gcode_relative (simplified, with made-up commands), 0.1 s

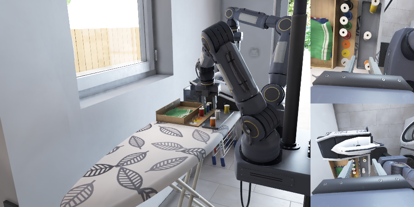R 323 -395 1245, 0 0 -100, -100 -1 0, 60. L 341 -68 1020, 0 -26 -97, -100 0 0, 41. Base. Camera -86 1187 1399, 49 -83 -26, -87 -50 -5

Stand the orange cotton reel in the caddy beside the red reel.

T2 G91 G1 X-6.7 Y8.5 Z-7.7
